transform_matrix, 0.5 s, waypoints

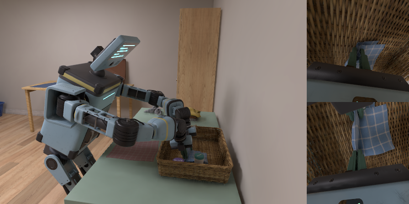R 608 -59 36, 24 26 -94, 97 -3 24, 3. L 628 36 38, 24 -15 -96, 97 0 24, 9. Base. Camera 633 -1162 622, -18 95 -25, 98 19 1
right matrix: -0.031 0.971 0.239 0.608 0.966 -0.032 0.256 -0.059 0.256 0.238 -0.937 0.036; gripper: 0.003
left matrix: 0.032 0.970 0.241 0.628 0.989 0.004 -0.146 0.036 -0.143 0.244 -0.959 0.038; gripper: 0.009
base: 0.000 0.000 0.000

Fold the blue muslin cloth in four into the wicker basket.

right matrix: -0.029 0.972 0.233 0.608 0.968 -0.031 0.251 -0.060 0.251 0.232 -0.940 0.037; gripper: 0.015
left matrix: 0.031 0.970 0.242 0.629 0.989 0.004 -0.146 0.037 -0.143 0.244 -0.959 0.039; gripper: 0.024
